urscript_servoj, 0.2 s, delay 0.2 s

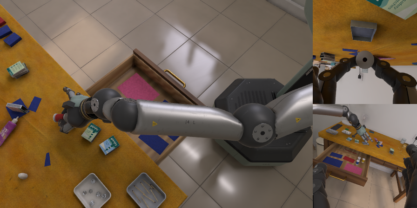R joints 7 54 36 138 -65 15 156, 469 -222 423, 60 77 -18, 77 -51 37, 126, tips 0 -75 145, 23 74 147, 0 74 147, -23 74 147. L joints 71 22 -45 41 -43 -28 -27, 903 256 190, 74 -13 -66, 15 99 -3, 12, tips 0 16 145, 23 -88 140, 0 -13 147, -23 -87 140. Torso joints 535. Camera 600 525 841, 2 -43 -90, -100 -1 -2
servoj([0.1155, 0.9338, 0.6259, 2.4113, -1.1362, 0.2576, 2.7261]) # right
rq_move(0) # right
set_thumb([0.000, -0.075, 0.145]) # right
set_index([0.023, 0.074, 0.147]) # right
set_middle([0.000, 0.074, 0.147]) # right
set_ring([-0.023, 0.074, 0.147]) # right
servoj([1.2435, 0.3870, -0.7894, 0.7084, -0.7502, -0.4956, -0.4734]) # left
rq_move(231) # left
set_thumb([0.000, 0.016, 0.145]) # left
set_index([0.023, -0.088, 0.140]) # left
set_middle([0.000, -0.013, 0.147]) # left
set_ring([-0.023, -0.087, 0.140]) # left
set_torso([0.535])

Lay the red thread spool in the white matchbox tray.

servoj([1.1984, 0.3995, -0.7804, 0.7428, -0.7419, -0.4763, -0.4592]) # left
rq_move(255) # left
set_thumb([0.000, 0.011, 0.143]) # left
set_middle([0.000, -0.006, 0.144]) # left
